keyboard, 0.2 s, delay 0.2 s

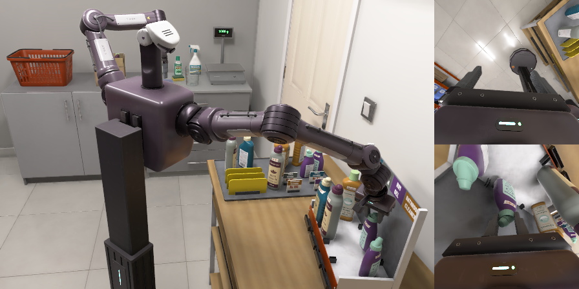R 551 736 948, 30 91 28, -69 0 73, 32. L -279 482 1690, 0 100 0, 80 0 -61, 110. Base. Camera 959, 2 45 89, 100 -3 0

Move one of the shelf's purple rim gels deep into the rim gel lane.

R> d4 f12 s1 q1 x3
